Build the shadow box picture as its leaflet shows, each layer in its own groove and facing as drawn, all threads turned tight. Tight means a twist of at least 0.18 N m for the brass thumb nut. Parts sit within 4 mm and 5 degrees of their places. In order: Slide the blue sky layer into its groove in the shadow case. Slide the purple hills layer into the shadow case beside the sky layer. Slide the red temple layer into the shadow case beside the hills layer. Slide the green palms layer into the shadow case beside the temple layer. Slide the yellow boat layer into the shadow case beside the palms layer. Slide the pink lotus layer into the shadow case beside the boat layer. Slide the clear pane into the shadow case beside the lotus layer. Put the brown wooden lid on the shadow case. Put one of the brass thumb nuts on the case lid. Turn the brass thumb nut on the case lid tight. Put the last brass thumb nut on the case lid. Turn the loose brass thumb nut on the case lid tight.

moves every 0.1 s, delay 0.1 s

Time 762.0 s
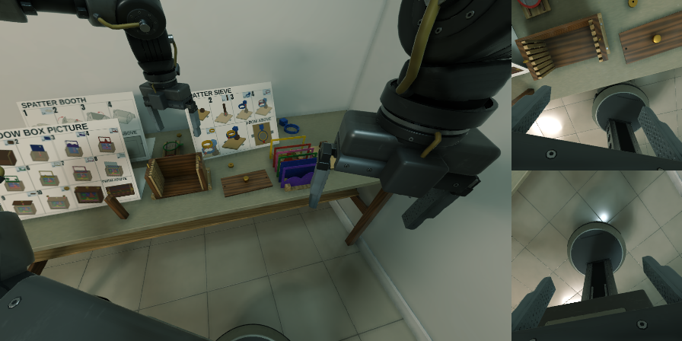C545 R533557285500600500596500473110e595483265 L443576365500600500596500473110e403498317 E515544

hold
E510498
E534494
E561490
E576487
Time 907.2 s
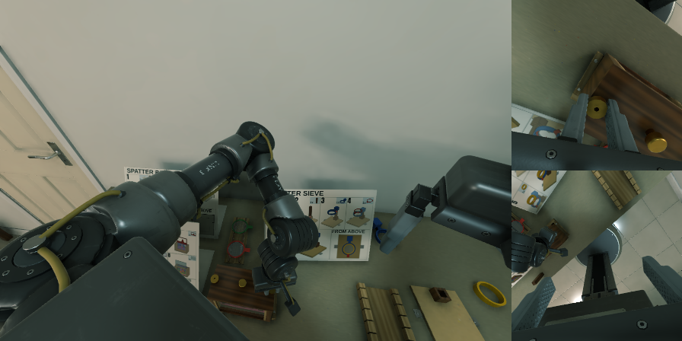C541 R551559269500600500581500442110e602484230 L510664298500600500400500492022e494569351 E536540

L500502500500557500500
L500502500500556500500e501500500
L500502500499558500500
L500502500500558500500
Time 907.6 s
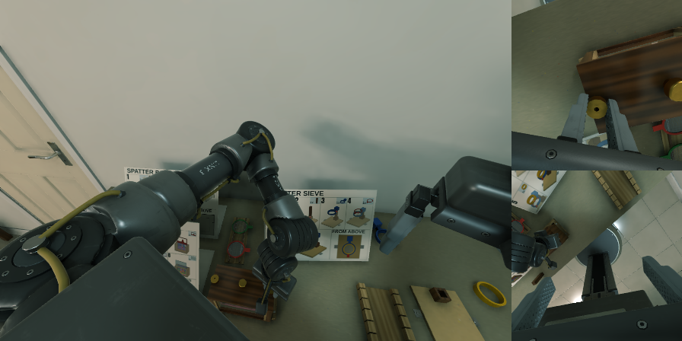C541 R551559269500600500581500442110e602484230 L510664298500600500428500570022e494569351 E536540

L500502500500557500500
L500502500499557500500e500499499
L500502500499558500500
L500502500500557500500
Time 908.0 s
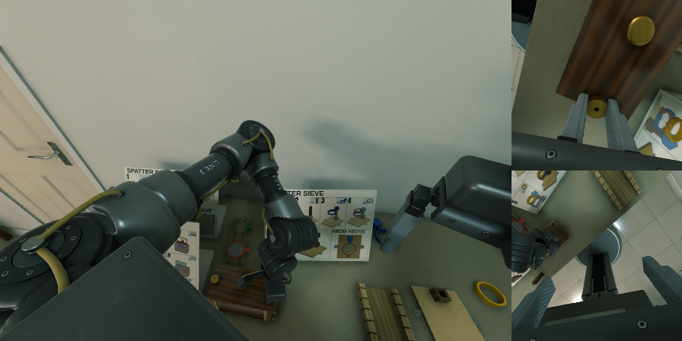C541 R551559269500600500581500442110e602484230 L510664299500600500505500600022e494568351 E536540

L500502500500557500500
L500502500499557500500
L500502500500556500500e501500499
L500502500500556500500
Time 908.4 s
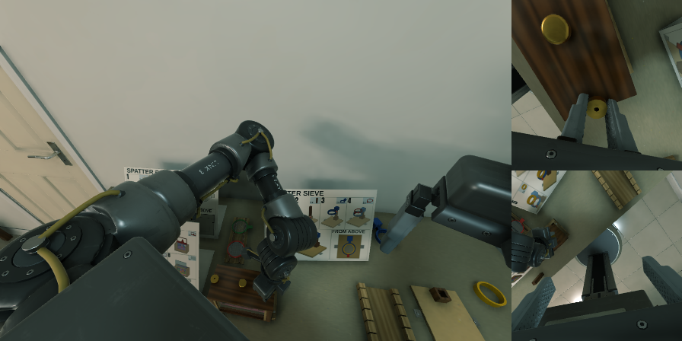C541 R551558269500600500581500442110e602484230 L510664299500600500578500563022e494569351 E536540

L500502500500557501500
L500502500500557500500
L500502500500557500500e501500499
L500502500500554501500
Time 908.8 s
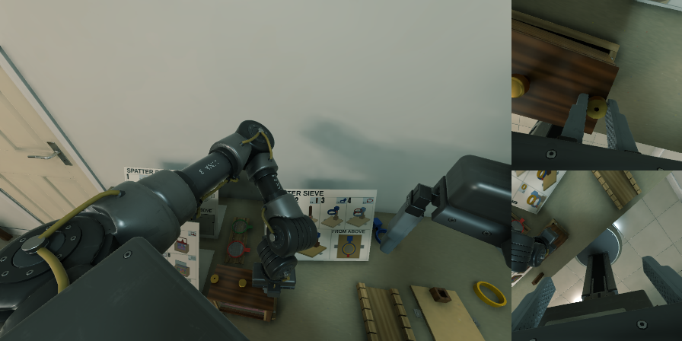C541 R550558269500600500581500442110e602484230 L510664299500600500599500483022e494569351 E536540

L500502500500533501500
L500501500500513500500
hold
hold
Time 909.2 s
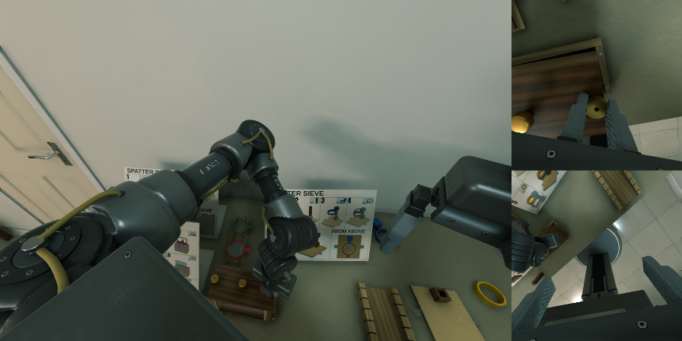C541 R550559269500600500581500442110e602484230 L510664299500600500584500446022e494568351 E536540

L500501500500477500513
L500500499500455500500
L500500499500446500500e501500500
L500500500500446500500
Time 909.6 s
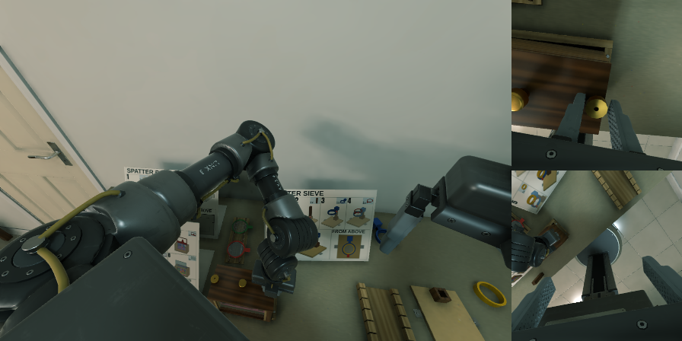C541 R550559269500600500581500442110e602484230 L510664298500600500599500485035e494569351 E536540

L500499500500446500500
L499499500500446500500e500498500
L499500500500447500500
L500500500500446500500
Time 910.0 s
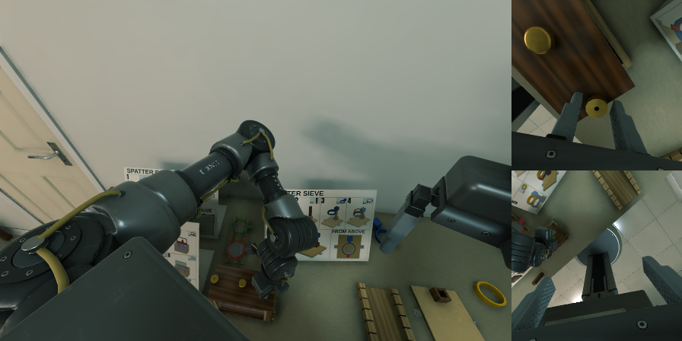C541 R550559269500600500581500442110e602484230 L510664299500600500579500561035e494569351 E536540

L500500500500445500500
L500500500500446500500e501499499
L500500500500446500500
L500500499500445500500
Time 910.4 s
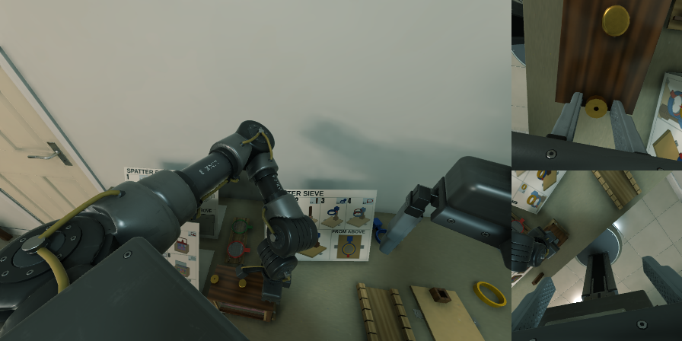C541 R550559269500600500581500442110e602484230 L510664299500600500510500600035e494569351 E536540

L500500499500446500500
L500500500500446500500e502498498
L500500500500446500500
L500500500500445500500
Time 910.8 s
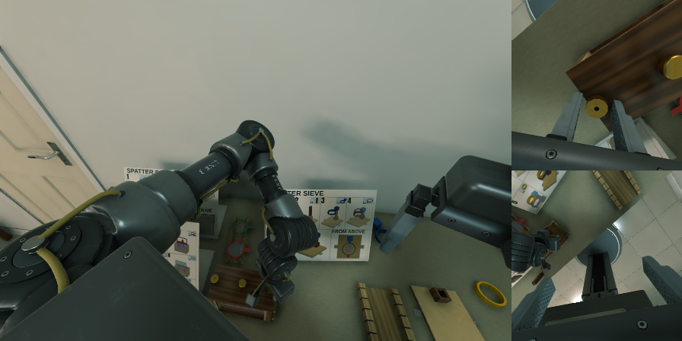C541 R550559269500600500581500442110e602484230 L510664298500600500443500582035e494568351 E536540

L500500500500445501500
L500500500500445501500
L500500500501446500500
L500500500501446500500e503498499
